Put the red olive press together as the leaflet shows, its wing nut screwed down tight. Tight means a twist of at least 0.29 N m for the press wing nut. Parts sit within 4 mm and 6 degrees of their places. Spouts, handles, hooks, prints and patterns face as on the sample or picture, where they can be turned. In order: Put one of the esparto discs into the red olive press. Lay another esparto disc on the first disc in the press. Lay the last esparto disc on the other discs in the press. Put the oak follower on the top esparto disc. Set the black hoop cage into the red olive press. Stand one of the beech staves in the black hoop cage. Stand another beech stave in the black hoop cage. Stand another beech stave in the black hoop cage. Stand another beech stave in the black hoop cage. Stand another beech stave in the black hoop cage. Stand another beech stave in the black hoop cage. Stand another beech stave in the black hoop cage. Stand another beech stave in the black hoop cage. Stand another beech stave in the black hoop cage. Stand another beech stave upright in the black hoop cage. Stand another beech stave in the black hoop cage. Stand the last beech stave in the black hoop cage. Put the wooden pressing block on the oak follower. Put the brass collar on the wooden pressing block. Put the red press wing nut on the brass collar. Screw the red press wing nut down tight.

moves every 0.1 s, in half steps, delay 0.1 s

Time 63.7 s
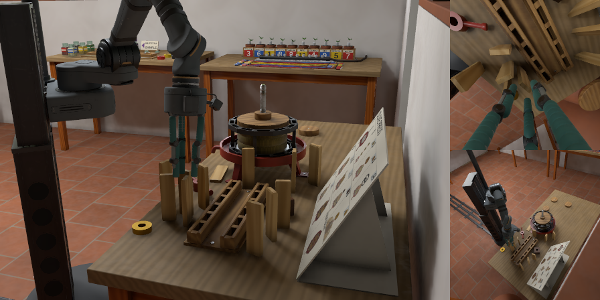C519 R474605517495598482598501478035e451493565

R499520498
hold
R500500500
R500500500500500500473
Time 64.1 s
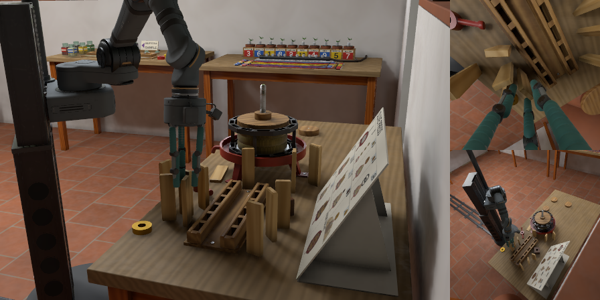C519 R474610517496598482598500479035e451495563

hold
hold
hold
hold
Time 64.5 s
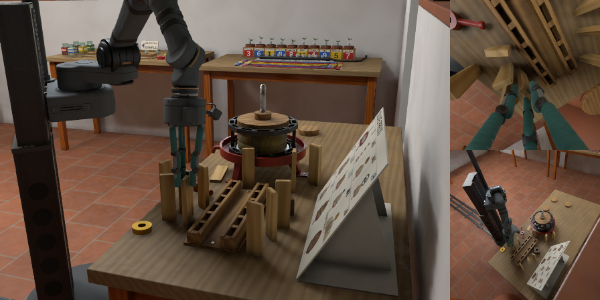C519 R474610517496598482598500479024e451495563

hold
hold
hold
hold
